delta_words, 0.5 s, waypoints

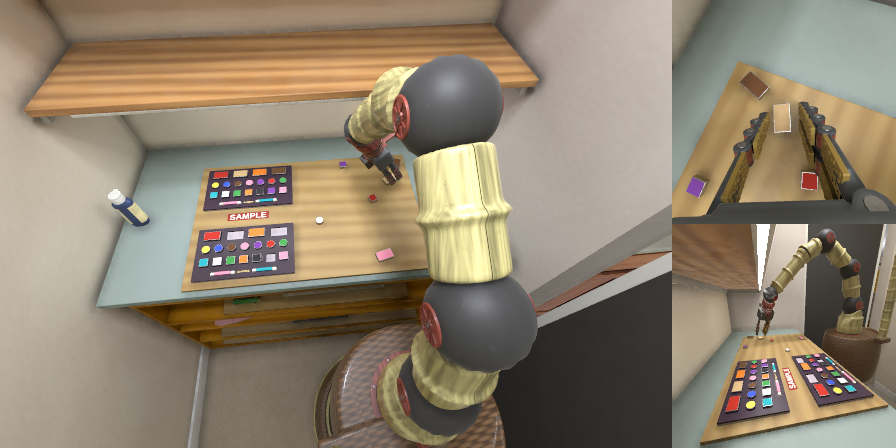R 176 717 664, 42 86 28, 51 4 -86, 42. Camera 780, 0 84 54, 100 0 0

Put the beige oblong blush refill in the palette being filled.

R right 4 down 3 away 4 tipaway 0
